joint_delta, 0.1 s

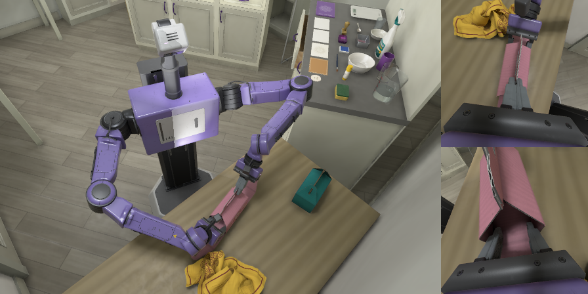R joints 87 25 77 77 117 75 -106, 492 25 840, -35 62 -70, 87 49 0, 51. L joints 123 69 62 134 83 58 -12, 433 127 958, 31 -49 -82, -85 -52 0, 3. Torso joints 678. Base. Camera 867 -153 1916, -55 24 -80, 37 93 3

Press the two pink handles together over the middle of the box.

R497498498495499498500501 L495499493507488494516505 B500500500
